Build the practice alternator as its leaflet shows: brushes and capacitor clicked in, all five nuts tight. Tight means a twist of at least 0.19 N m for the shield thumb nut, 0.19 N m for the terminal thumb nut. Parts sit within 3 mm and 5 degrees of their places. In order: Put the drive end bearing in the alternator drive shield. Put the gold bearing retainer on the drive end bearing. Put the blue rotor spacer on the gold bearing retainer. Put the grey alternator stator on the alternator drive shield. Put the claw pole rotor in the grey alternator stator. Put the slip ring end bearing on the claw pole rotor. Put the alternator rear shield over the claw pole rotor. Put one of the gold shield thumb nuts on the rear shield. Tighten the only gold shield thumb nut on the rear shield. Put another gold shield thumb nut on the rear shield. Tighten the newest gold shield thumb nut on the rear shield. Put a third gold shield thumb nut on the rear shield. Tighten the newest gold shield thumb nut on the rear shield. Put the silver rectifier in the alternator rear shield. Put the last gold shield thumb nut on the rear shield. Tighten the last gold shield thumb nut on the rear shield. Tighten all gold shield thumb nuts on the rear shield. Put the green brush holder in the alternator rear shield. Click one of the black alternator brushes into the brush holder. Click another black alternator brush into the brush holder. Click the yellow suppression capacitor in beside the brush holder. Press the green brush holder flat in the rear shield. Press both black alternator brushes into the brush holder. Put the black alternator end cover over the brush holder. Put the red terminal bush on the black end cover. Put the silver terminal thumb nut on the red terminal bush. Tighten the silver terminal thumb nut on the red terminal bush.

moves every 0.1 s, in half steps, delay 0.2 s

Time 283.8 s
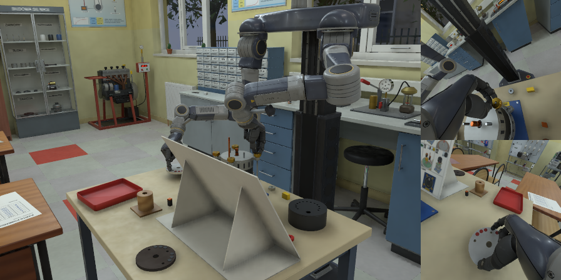C516 R462624583528592473430500428054t515501625i516593626m507545563r490543556l478541551e540585629 L535594530500600501445501416000t509450619i524442626m507442625r490457556l478459551e587532483

hold
L503502490498496500500t507500500i498507497m499506497r499500500
L504504482494492499500t506511503i499500499m500499499r500502502l501501503
L504504478494490499500t505523504i500491500m500491500r500502506
L504504480494490499500t505529506i500488500m500488500l501502507
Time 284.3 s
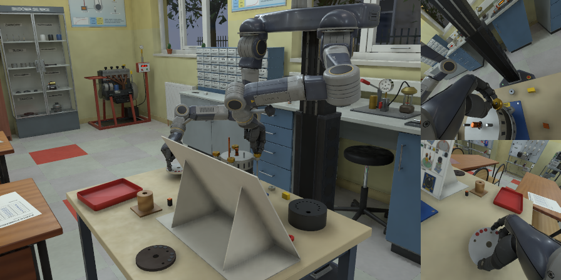C516 R462624583528592473430500428054t515501625i516593626m507545563r490543556l478541551e540585629 L535594531500600502446502416000t509449619i524444625m506442626r490458556l478459551e587533483

L504504482496490500500t505533507i500488500
L503508484496490500500t508533507i500494500r500500502
L505510484496474500500t509533507m500499500r500500502l500500502
L504506496500438500500t506511502r500500502e563512493
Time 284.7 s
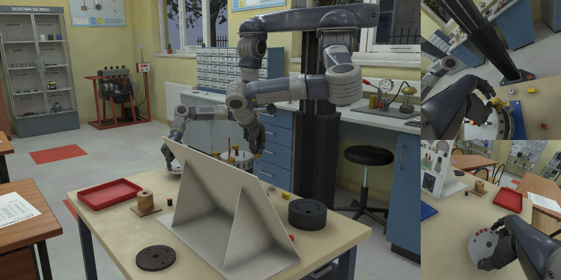C516 R462624584528592473430500428054t515501625i516593626m507545563r490543556l478541551e540585629 L535594530500600500450500413012t507458618i524432625m506430626r490460562l479461557e589532482

L504498502500410502500t501495501r500500502
L504496504498402502500t499489500m501501499r500500502e602516501
L502498502498400502500r500500502
L496500500500400504500e595506512
